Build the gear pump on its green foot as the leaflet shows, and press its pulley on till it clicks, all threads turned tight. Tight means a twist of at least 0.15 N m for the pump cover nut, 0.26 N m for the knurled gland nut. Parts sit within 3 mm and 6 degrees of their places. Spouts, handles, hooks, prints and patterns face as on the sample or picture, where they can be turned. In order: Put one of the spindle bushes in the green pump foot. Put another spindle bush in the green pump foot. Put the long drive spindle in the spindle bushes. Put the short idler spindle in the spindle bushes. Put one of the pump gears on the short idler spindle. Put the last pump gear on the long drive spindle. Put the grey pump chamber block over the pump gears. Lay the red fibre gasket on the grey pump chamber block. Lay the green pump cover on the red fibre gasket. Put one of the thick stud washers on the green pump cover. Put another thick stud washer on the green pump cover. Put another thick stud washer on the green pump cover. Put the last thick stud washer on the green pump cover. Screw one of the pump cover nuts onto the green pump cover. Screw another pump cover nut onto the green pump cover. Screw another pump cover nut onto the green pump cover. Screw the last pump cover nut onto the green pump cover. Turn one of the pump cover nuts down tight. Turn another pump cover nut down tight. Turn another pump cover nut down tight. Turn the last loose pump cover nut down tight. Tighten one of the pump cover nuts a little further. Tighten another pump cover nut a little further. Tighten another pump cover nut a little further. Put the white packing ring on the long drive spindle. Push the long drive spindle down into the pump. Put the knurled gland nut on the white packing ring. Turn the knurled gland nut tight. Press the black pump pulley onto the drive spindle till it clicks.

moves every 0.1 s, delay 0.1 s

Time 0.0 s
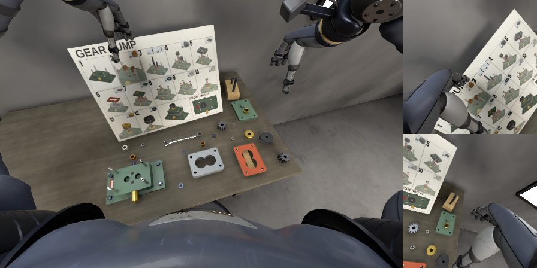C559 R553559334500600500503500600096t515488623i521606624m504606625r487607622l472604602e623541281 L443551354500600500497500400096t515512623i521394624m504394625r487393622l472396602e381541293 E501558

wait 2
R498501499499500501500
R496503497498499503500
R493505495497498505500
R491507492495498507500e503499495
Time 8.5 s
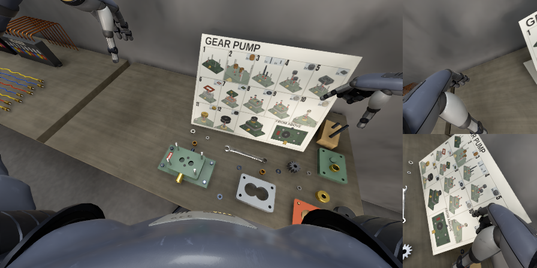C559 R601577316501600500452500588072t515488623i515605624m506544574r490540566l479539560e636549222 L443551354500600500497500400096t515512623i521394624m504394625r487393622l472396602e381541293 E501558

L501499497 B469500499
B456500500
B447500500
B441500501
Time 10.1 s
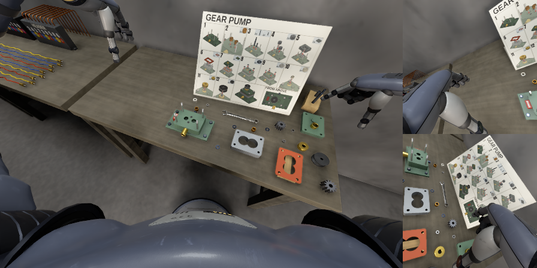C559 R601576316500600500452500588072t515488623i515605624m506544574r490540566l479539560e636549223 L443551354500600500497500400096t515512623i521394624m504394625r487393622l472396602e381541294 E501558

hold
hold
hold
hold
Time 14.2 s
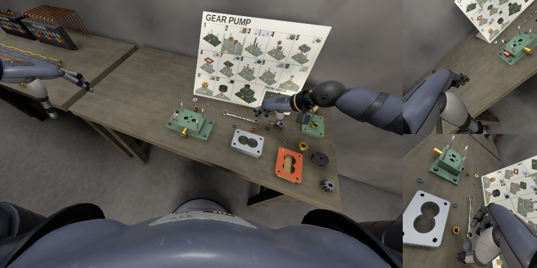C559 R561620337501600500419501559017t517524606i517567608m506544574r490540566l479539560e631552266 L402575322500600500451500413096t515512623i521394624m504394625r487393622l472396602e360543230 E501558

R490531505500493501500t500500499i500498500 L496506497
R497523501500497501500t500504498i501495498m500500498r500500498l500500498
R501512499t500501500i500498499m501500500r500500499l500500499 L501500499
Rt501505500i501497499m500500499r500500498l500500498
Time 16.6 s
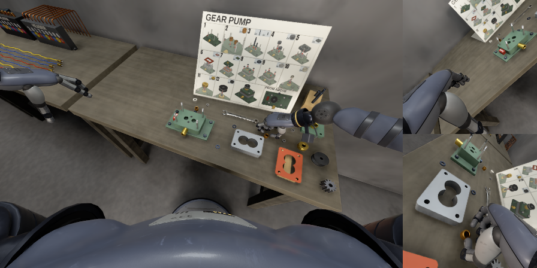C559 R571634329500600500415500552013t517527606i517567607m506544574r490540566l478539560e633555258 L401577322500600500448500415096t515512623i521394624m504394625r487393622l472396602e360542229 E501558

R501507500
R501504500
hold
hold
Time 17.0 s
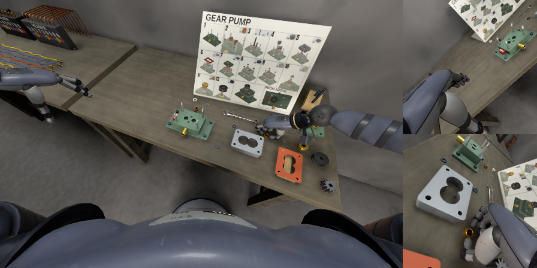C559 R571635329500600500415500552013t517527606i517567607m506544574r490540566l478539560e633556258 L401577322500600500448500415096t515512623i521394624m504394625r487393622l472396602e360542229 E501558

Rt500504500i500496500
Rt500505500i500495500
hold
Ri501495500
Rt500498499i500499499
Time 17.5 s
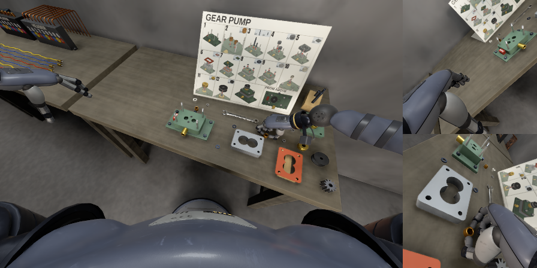C559 R571635329500600500415500552007t517531606i518563608m506544574r490540566l478539560e633556258 L401577322500600500448500415096t515512623i521394624m504394625r487393622l472396602e360542229 E501558

Rt501501498i501496498m500500498r500500498l501500498
Rt501505497i501494497m500500497r500500497
Rm500500497r500500497l501500497
R500499500t500507498i501493497m500500497r500500497
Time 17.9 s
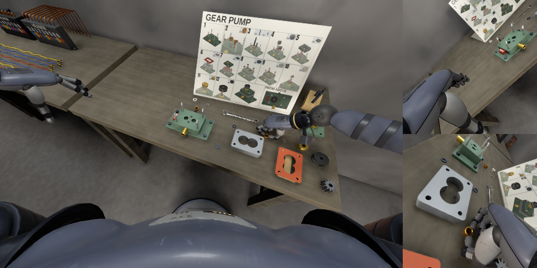C559 R571635329500600500415500552005t518532605i518561607m506544571r490540564l479539557e633556258 L401577322500600500448500415096t515512623i521394624m504394625r487393622l472396602e360542229 E501558

R500496500t500507498i501492497m500500497r500500497l501500497
R500492500t501508497m500500497r500500497
R500490500i502491496m500500497r500500497l500500498
R500490499t501509496i502490496m500500497r500501497l500500498
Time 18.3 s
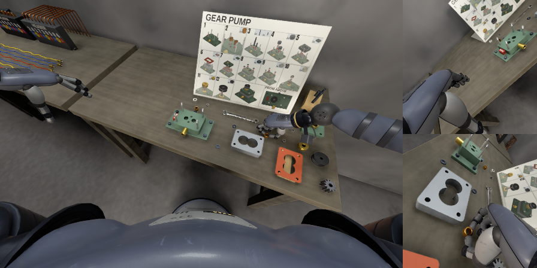C559 R571632330500600500415500552005t518532606i518560608m506544567r490540560l479539554e634555258 L401577322500600500448500415096t515512623i521394624m504394625r487393622l472396602e360542229 E501558

R500493499m500500497l500501498
Ri502490495m500500497r500501498l500501498
Rt501510495m500501498
Rr499501498l500501499
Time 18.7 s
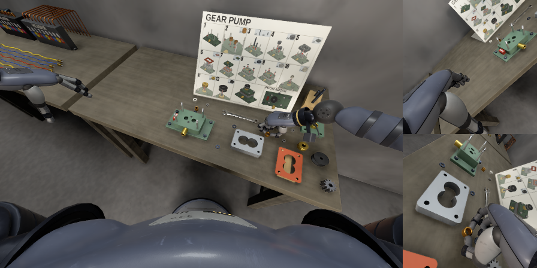C559 R571630329500600500415500552005t518532607i519560608m506544563r490541557l479540552e634555257 L401577322500600500448500415096t515512623i521394624m504394625r487393622l472396602e360542229 E501558

R499498500i501489494m500501499
R495490502r500501499l500501499e500493503
R489480505500499500500t501511494r500502499e499492506
R476475510
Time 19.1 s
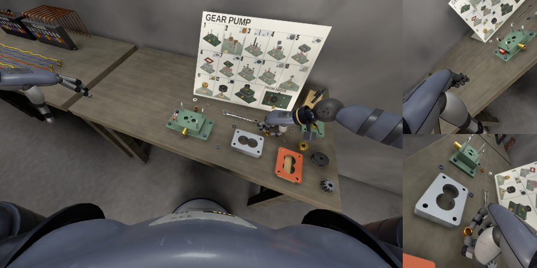C559 R569626330500600500415500552005t518532607i518560608m506545563r490542556l478542551e633553259 L401577322500600500448500415096t515512623i521394624m504394625r487393622l472396602e360542229 E501558

R465475514499499501500
R457479517499499501500
R453483519499499501500
R451485518499499501500
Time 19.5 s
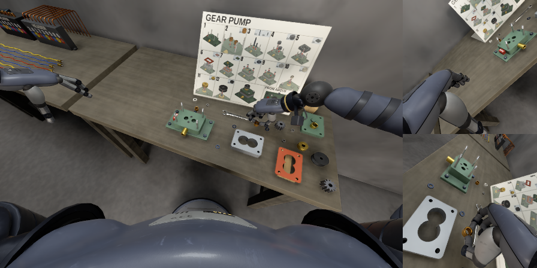C559 R551617337499600499414500551005t518532607i518560608m506545563r490543556l478542551e628553272 L401577322500600500448500415096t515512623i521394624m504394625r487393622l472396602e360542229 E501558

R450485517499498501500e474496542
R449487514499496501500e472495540
R449487511499495501500e470495538 Le499504501
R448488505499493501500e469497534
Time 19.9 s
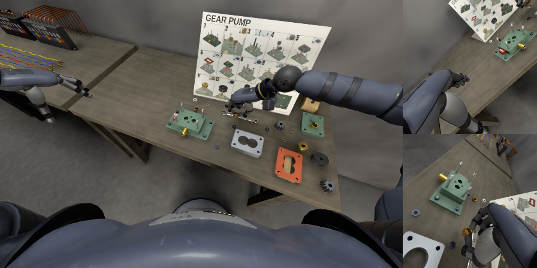C559 R527611344498600496411500545005t518532607i518560608m506545563r490543556l478542551e616551290 L401577322500600500448500415096t515512623i521394624m504394625r487393622l472396602e360543229 E501558

R447489501500492501500e467495532
R447488500500494501500
R449488500499497501500
R450496501
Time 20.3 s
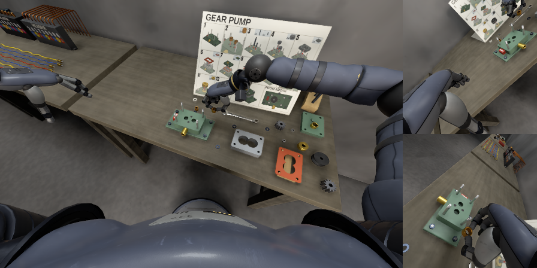C559 R506606344497600495408499538005t518532607i518560608m506545563r490543556l478542551e601549303 L401577322500600500448500415096t515512623i521394624m504394625r487393622l472396602e360544229 E501558

R453508502499500501500
R466525502499500501500
R482536501e481517508
R494535500500499501500e490517503
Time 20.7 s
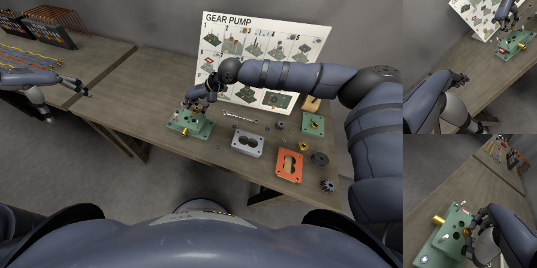C559 R491617345497600493407499538005t518532607i518560608m506545563r490543556l478542551e589554310 L401577322500600500448500415096t515512623i521394624m504394625r487393622l472396602e360544229 E501558

R500525500e497513500
R501513500
R500504500
hold
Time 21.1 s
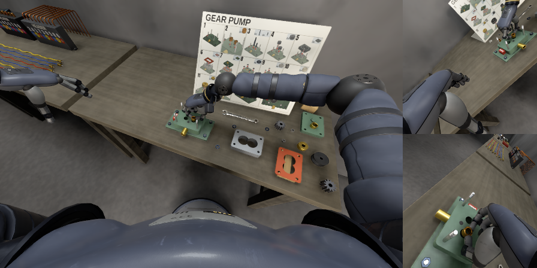C559 R491622345496600493407499537005t518532607i518560608m506545563r490543556l478542551e587557310 L401577322500600500448500415096t515512623i521394624m504394625r487393622l472396602e360544229 E501558

Rt499511494i502488493
hold
R501502500
R501504500501500501500
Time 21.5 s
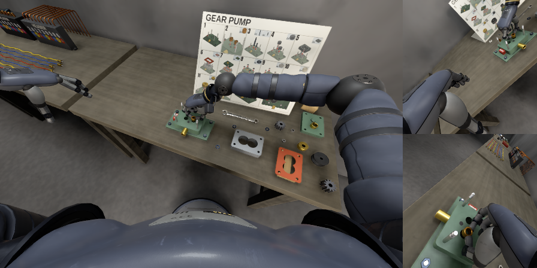C559 R491623345496600494407498537005t517532607i518560608m506545563r490543556l478542551e587558310 L401577322500600500448500415096t515512623i521394624m504394625r487393622l472396602e360544229 E501558

R500504500
R500504500501500500500
R500504500
R500504500
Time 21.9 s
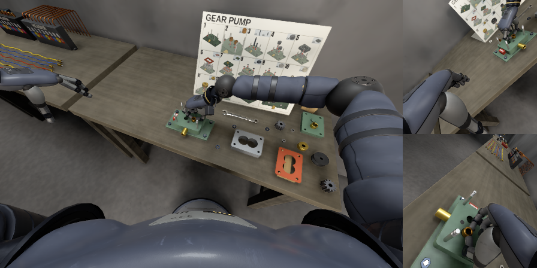C559 R491624345495600495407497537005t517532607i518560608m506545563r490543556l478542551e587559310 L401577322500600500448500415096t515512623i521394624m504394625r487393622l472396602e360544229 E501558

R500505500
R500508500
hold
hold
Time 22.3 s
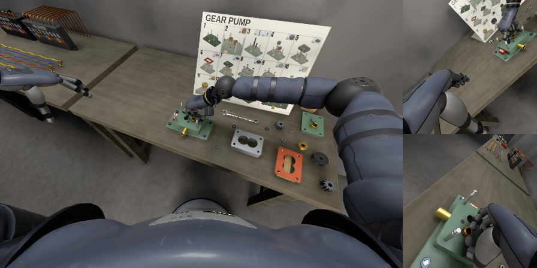C559 R491625346495600495407497537005t516532606i518560608m506545563r490543556l478542551e587559310 L401577322500600500448500415096t515512623i521394624m504394625r487393622l472396602e360544229 E501558

hold
R500504499
R500501499
R500501498
R500501497
hold
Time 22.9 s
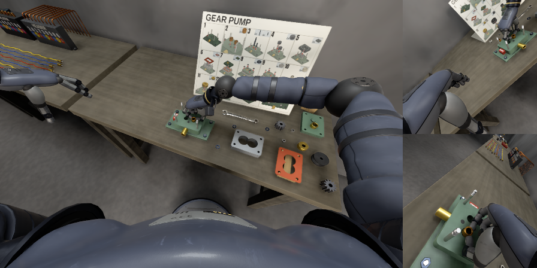C559 R491625345495600495407497537005t516532606i518560608m506545563r490543556l478542551e588559309 L401577321500600500448500415096t515512623i521394624m504394625r487393622l472396602e360544229 E501558

R500503498
R500504498
R500505498
R500506499
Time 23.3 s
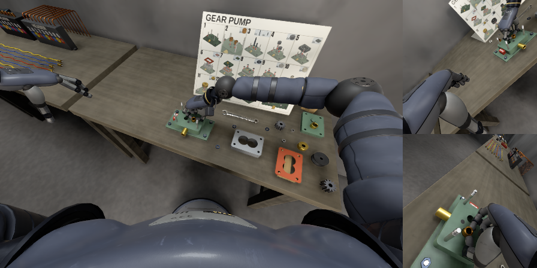C559 R491625345495600495407497537005t516532606i518560608m506545563r490543556l478542551e587559310 L401577322500600500448500415096t515512623i521394624m504394625r487393622l472396602e360544229 E501558

hold
R500506499
hold
Rt502511495i502489494
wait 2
R500503498
R500501498
R500500497
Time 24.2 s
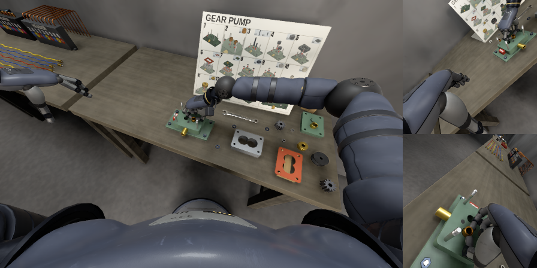C559 R491625345495600495407497537005t516532606i518560607m506545563r490543556l478542551e588559309 L401577322500600500448500415096t515512623i521394624m504394625r487393622l472396602e360544229 E501558

hold
R499501497
R500502498
R500503498
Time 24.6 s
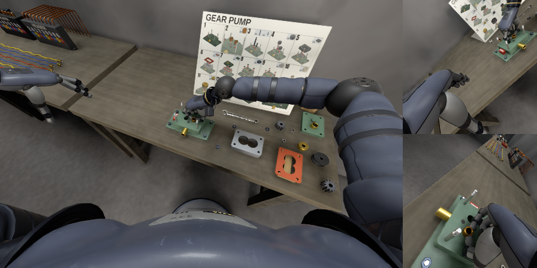C559 R491625345495600495407497537005t516532607i518560607m506545563r490543556l478542551e588559309 L401577322500600500448500415096t515512623i521394624m504394625r487393622l472396602e360544229 E501558

R500504498
R500505498
R500506499
hold
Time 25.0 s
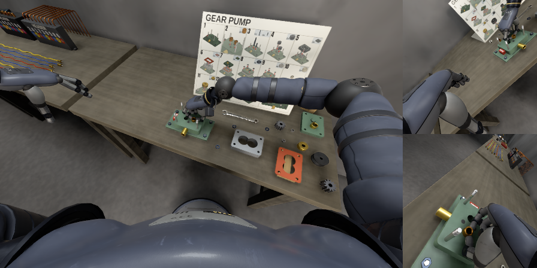C559 R491625345495600495407497537005t516532606i518560607m506545563r490543556l478542551e587560310 L401577322500600500448500415096t515512623i521394624m504394625r487393622l472396602e360544229 E501558

hold
hold
R498501497504500500500t501506498i501494498
R497497496507500500500t499500500i500499500
R497494496505500500500t500498500i500501500
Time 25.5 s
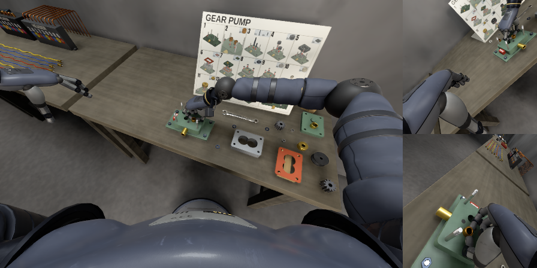C559 R491625345495600499407496537005t516532607i518560607m506545563r490543556l478542551e588559309 L401577322500600500448500415096t515512623i521394624m504394625r487393622l472396602e360544229 E501558

R498493497i500502500e500492501
R500493499
R500494500
hold
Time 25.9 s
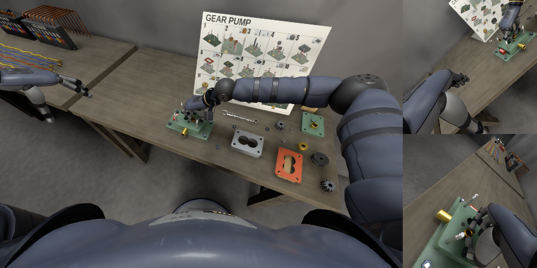C559 R490623344495600502407495537008t516530607i518562607m506545563r490543556l478542551e589557310 L401577322500600500448500415096t515512623i521394624m504394625r487393622l472396602e360544229 E501558

Rt501500500m500499505r500499502l500499501
R501499500i500501500m500498507r500498506l501498505
Rm500498508r500498504l500499504
Rm500500506r500497504l500499503
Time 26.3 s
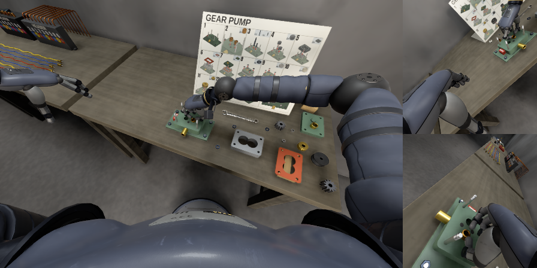C559 R490622344495600502407495537008t517530607i518563607m506543568r490542559l478540554e589556309 L401577322500600500448500415096t515512623i521394624m504394625r487393622l472396602e360544229 E501558

Rm500501504r500498504l501498503
R500501500t500505500i500495500m500501503r500500505l501499505
Rr500501504
Ri500495500l500501502
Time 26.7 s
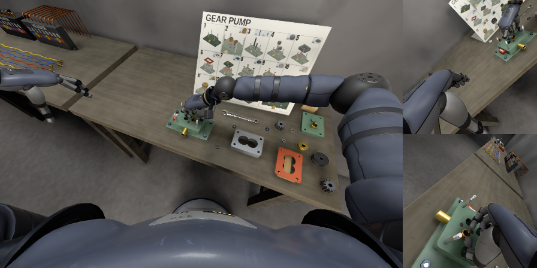C559 R490622344495600502407495537003t517534607i518559608m506544574r490540565l479539559e588556309 L401577322500600500448500415096t515512623i521394624m504394625r487393622l472396602e360544229 E501558

Ri501495500
Rt501501500i501495500
Rt501502500i501495500
Rt500503500i500496500
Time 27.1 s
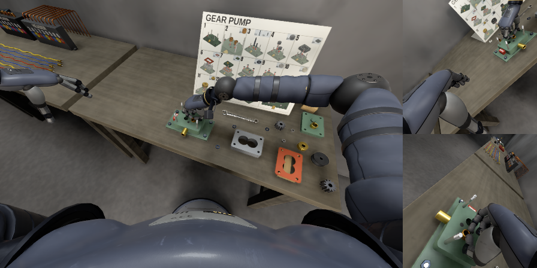C559 R490622344495600502407495537000t518536607i519554608m507544574r490540566l479539560e588556310 L401577322500600500448500415096t515512623i521394624m504394625r487393622l472396602e360544229 E501558

Rt500503500
Rt500504500
R500502500t500505500
R500505500t500500499
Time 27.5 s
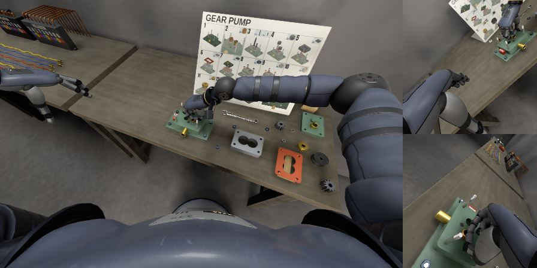C559 R490622344495600502407495537000t518540607i519552608m507544574r490540566l479539560e588557310 L401577322500600500448500415096t515512623i521394624m504394625r487393622l472396602e360544229 E501558

R500508500t500502498i501496498m500500498r500500499l500500499
R500508500i501496498m500500497r500500497l500500497
R500508500m500500497l501500497
R500508499m500500497r500500497
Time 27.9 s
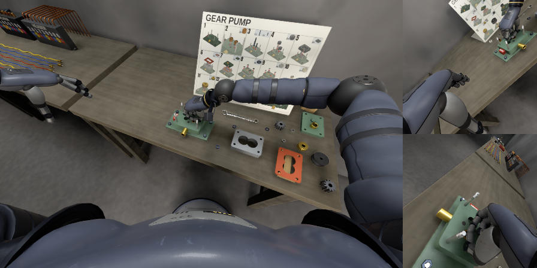C559 R490625344495600502407495537000t517539606i520551608m507544572r490540564l478539558e588559309 L401577322500600500448500415096t515512623i521394624m504394625r487393622l472396602e360544229 E501558

R500509499m500500497r500501498l500501498
R501512499t501509496i501492496r500501498
R501515499t503515491i503487491m500500498r500501498l500501498
R501517499t503519489i503484489m500500497r500500497l500501498
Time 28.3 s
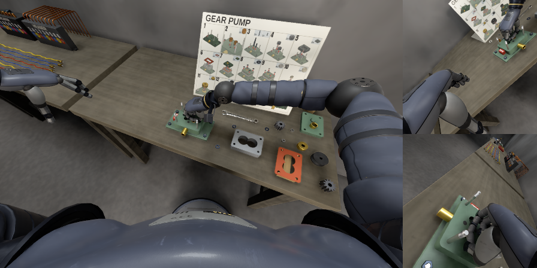C559 R490626345494600503407494537000t517540605i520550606m507544568r490541561l478540555e588560310 L401577322500600500448500415096t515512623i521394624m504394625r487393622l472396602e360544230 E501558

R502518499m500500497r500500497l500501498
Rm500500497l500501498
Rm500500497r500501498l500501498
R502518500m500501498
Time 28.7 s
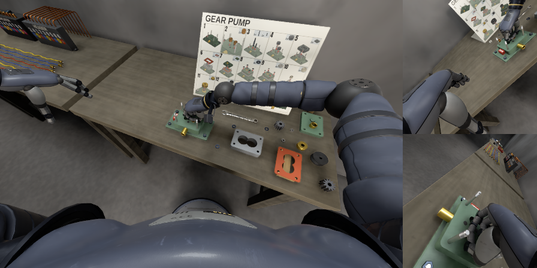C558 R489626345494600503407493537000t517540604i520550606m507544564r490542558l478542552e588560310 L401577322500600500448500415096t515512623i521394624m504394625r487393622l472396602e360544230 E501558

Rm500501498r499501498l500500499
hold
R502520500r500501499
R502521500
R502522500
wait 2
R502515500t503516492i503487492m500500501
R502506500t501505498i500498498m500499505r500499504l501498502
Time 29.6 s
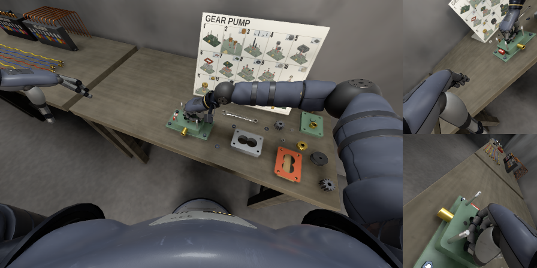C558 R489626345494600503407493537000t517540604i520550606m507545563r490543556l478542551e588560311 L401577322500600500448500415096t515512623i521394624m504394625r487393622l472396602e360544230 E501558

R502492500499501497500t501492502i498512501m500499507r500497508l501497504
R501476503500503498500t501488501i498517502m500499509r500498505l500499504e501481502
R500469516500509499500t500487502i498514502l500499503
R501475529499514499500m499500504r500500502
